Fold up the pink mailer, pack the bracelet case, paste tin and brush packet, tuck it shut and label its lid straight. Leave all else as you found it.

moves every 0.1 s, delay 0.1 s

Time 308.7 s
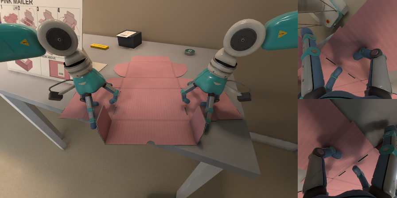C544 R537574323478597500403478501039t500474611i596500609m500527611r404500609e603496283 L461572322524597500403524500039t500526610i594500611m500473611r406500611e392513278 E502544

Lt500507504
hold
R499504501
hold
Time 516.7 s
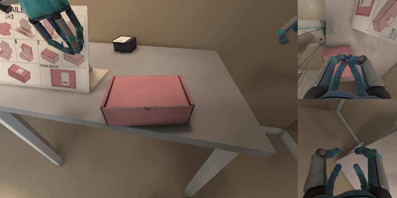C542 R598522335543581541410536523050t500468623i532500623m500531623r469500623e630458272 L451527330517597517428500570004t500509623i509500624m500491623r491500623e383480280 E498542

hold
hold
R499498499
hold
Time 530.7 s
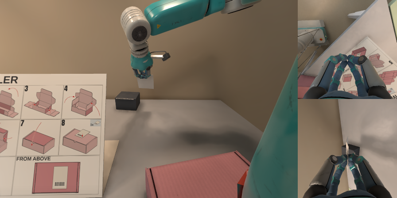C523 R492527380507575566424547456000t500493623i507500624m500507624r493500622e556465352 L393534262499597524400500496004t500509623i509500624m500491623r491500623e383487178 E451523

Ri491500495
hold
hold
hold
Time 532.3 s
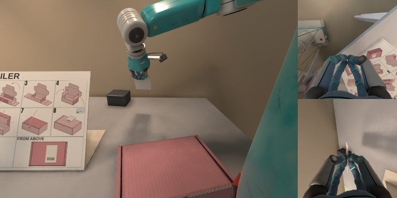C523 R491527380506574567424547455001t500493623i507500624m500507624r493500622e557465351 L393534261499597525400500495004t500509623i509500624m500491623r491500623e385487175 E451522

B442499505
B449499505
B458499503
B470499503
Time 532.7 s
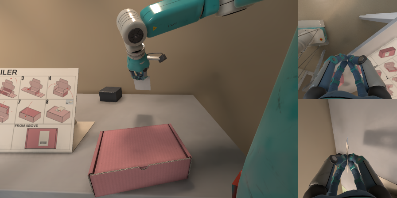C523 R491527380506574567424547455001t500493623i507500624m500507623r493500622e556465352 L393533261499597525400500495004t500509623i509500624m500491623r491500623e384487176 E451522

B484499503
B494500499
B499500490
B501500476
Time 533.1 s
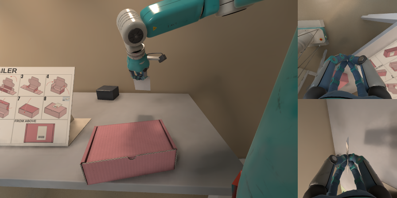C523 R491527380507574567424547455001t500493623i507500624m500507623r493500622e556465352 L393534261499597524400500495004t500509623i509500624m500491623r491500623e383487177 E451522

R503498499 L502498500 B501499460
B501498449
R502499500 B501497441
L500500501 B501495434
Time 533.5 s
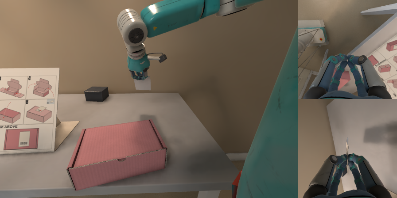C523 R491527380507574567424547455001t500493623i507500624m500507623r493500622e558465352 L393534261499597525400500495004t500509623i509500624m500491623r491500623e382487180 E451522

B501493429
R501499500 B500491427
B500488427
L500499500 B500486426
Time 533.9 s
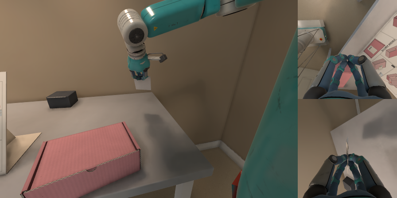C523 R491527380507574567424547455001t500493623i507500624m500507623r493500622e560465351 L393534261499597524400500495004t500509623i509500624m500491623r491500623e381487181 E451522

R501499501m501487493 B500483430
B499480437
B499478441
B499475448
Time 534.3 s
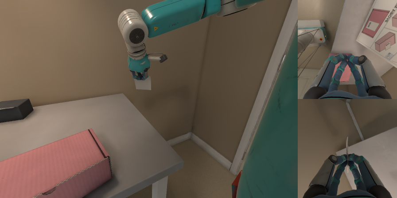C523 R491527381506574567424547455000t500493623i507500624m500507624r493500622e559465352 L393534262499597524400500495004t500509623i509500624m500491623r491500623e382487180 E451522

B499473457
R499499500 B498471469
Rt501505498m501487493 B497470480
Rt501505498m501487493 B496469489
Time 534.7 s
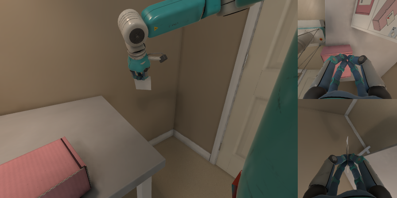C523 R491528380507574566424547455000t500493623i507500624m500507624r493500622e556465352 L393534261499597524400500495004t500509623i509500624m500491623r491500623e383487178 E451522

R501498499m501487493 L502497498
Ri488500493m501487492
L500499499
Rt501505497i487500493m501487492
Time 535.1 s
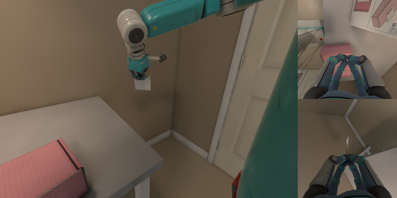C523 R491527381507574567424547455000t500493624i507500624m500507624r493500622e556465353 L393534261499597524400500495004t500509623i509500624m500491623r491500623e383487177 E451522

Ri488500493m501488492
Rm501487492r510499494
Ri488500494m501487493
Rm501487493
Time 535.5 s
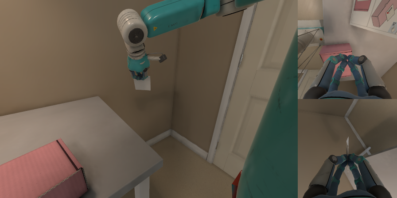C523 R491527381507574567424547455000t500493623i507500624m500507623r493500622e555465353 L393534261499597524400500495004t500509623i509500624m500491623r491500623e383487177 E451522

Rm501487493
Ri488500493m501487492r510499494 B500500500
Rm501487492r509499494 E510503
Rm501487493r509499495 E534510
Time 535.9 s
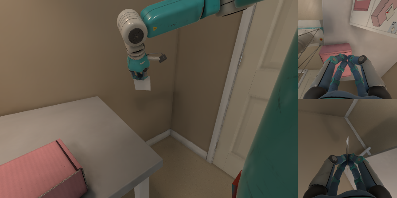C523 R491527381506574567424547455000t500493623i507500624m500507624r493500622e556465353 L393534261499597524400500495004t500509623i509500624m500491623r491500623e382487178 E451522

R504499499m501487492 L502498500 E567519
R506497498t501505497m500489494r511499494 L504497499 E599528
R501498499 E621534
L498500500 E629536
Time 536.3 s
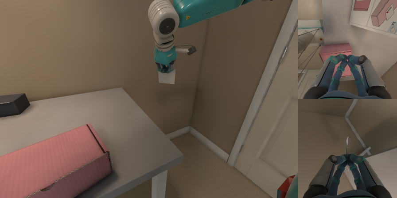C527 R536525376525574562414547479001t500493623i507500624m500507624r493500622e589463331 L407532291506597524403500524004t500509623i509500624m500491623r491500623e373485214 E467527

R498499501 L499499499 E621534
E596527
Ri489500493 E561517
Ri490500493m500490494
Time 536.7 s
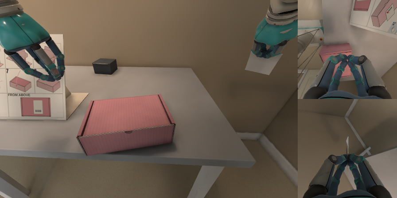C535 R601523342552574542414547522001t500493623i507500624m500507624r493500622e627460277 L448529327517597518426500567004t500509623i509500624m500491623r491500623e381482275 E496535

Ri489500494r510500494
Rt500504498i489500494
hold
hold
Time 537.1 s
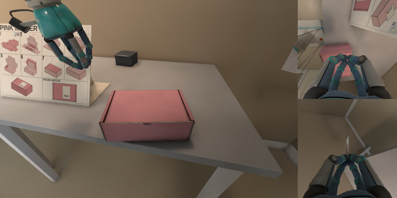C536 R609522335554574539416547527001t500493623i507500624m500507623r493500622e630460268 L454529330518597517431500572004t500509623i509500624m500491623r491500623e384482283 E500536

Rr509500494
R498499499500499500500
R484499497499495501500m500489494r510500494
R468499495498491502500i488500494
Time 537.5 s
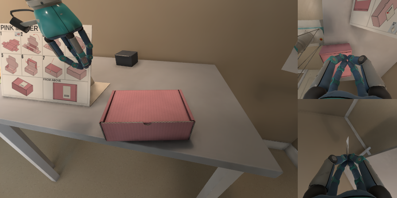C536 R608522335554575539416547526001t500493623i507500624m500507623r493500622e630460269 L454529331518597517431500572004t500509623i509500624m500491623r491500623e384482283 E500536

R456498494497487502500i489500494m500490494
R450499494497485502500t501505498i488500494m501488494r510499495
R448499493497484502500e484500518
R448500492498484502500e481499519
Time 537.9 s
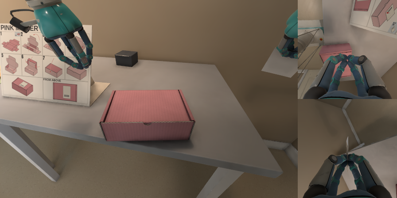C536 R588523333543578546411545507001t500493623i507500624m500507623r493500622e624461275 L454529331518597517431500572004t500509623i509500624m500491623r491500623e384482283 E500536

R448500492499483501500t501505497m501488493r510499494
R448500493499483501500
R448498494500484501500
R448499493500484501500
